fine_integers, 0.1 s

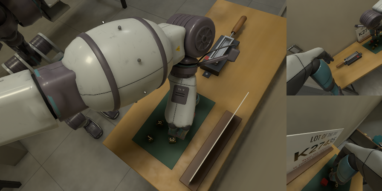R 753 107 52, 1 -2 -100, 32 -95 2, 14, tips 22 34 153, 23 82 155, 8 55 93. L 538 526 253, 0 0 -100, -100 0 0, 119, tips 21 14 152, 30 -130 154, 6 -130 154. Camera 851 -45 582, -41 26 -87, 76 62 -18
75291,10686,5223,30781,5111,149,1406,2177,3396,15306,2305,8222,15471,848,5464,9291,53764,52648,25324,-22214,22213,0,11900,2138,1352,15194,2993,-12958,15360,581,-13010,15448

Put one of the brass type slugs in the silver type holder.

75303,10679,4023,30777,5110,165,936,2077,3896,15306,2305,7822,15471,845,5476,9294,53764,52664,25318,-22218,22217,-7,11900,2137,1352,15194,2993,-12958,15360,581,-13010,15448
